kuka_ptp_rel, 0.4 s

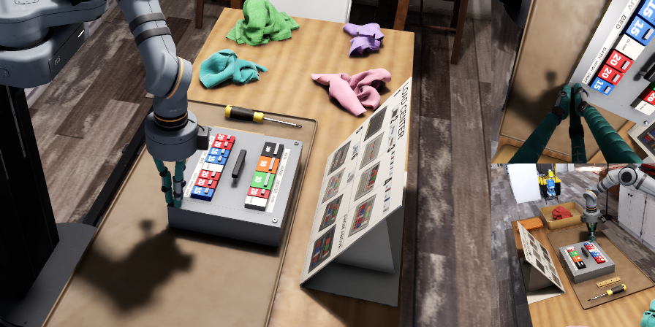R joints -34 81 57 73 -16 59 -42, 506 -250 923, 0 0 -100, 36 93 0, 10. Torso joints 832. Base. Camera 836 -1157 1837, -15 75 -65, 97 22 3

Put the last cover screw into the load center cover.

PTP_REL {A1 -1.62, A2 1.69, A3 1.34, A4 -2.91, A5 -0.68, A6 2.18, A7 48.24}
GRIP(6.1)
